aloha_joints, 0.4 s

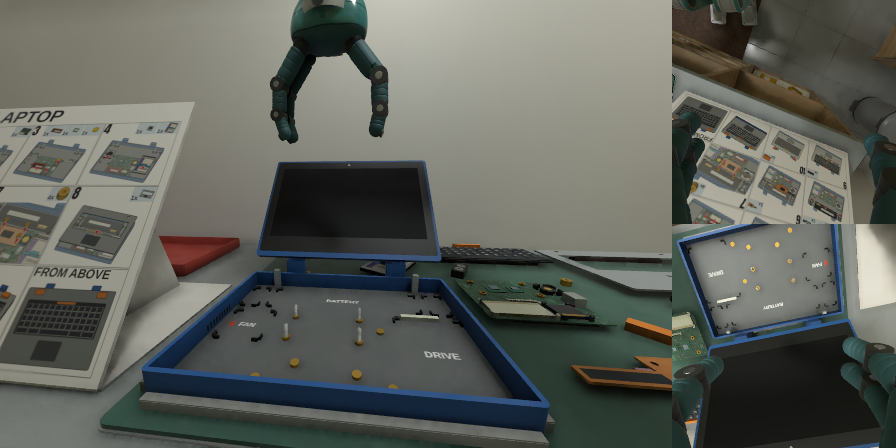R joints 129 57 -74 96 112 -99 9, 480 -91 236, 0 0 -100, 49 87 0, 97, tips 0 -59 146, 12 55 147, -12 55 147. L joints 77 99 -17 119 117 -112 -39, 366 343 241, 0 0 -100, 1 100 0, 126, tips 0 75 145, 12 -74 147, -12 -74 147. Torso joints 403. Base. Camera 188 -24 166, 95 -25 -18, -25 -97 0
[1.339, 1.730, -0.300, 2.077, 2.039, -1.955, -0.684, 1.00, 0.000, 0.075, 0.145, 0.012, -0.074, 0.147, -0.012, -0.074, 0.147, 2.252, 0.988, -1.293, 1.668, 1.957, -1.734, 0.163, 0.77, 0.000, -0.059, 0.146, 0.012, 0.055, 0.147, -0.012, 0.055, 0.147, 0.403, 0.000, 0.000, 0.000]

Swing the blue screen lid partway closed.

[1.340, 1.730, -0.300, 2.077, 2.040, -1.956, -0.684, 1.00, 0.000, 0.075, 0.145, 0.012, -0.074, 0.147, -0.012, -0.074, 0.147, 2.280, 0.996, -1.399, 1.457, 1.938, -1.728, 0.579, 0.55, 0.000, -0.048, 0.146, 0.012, 0.036, 0.137, -0.012, 0.036, 0.137, 0.402, 0.000, 0.000, 0.000]
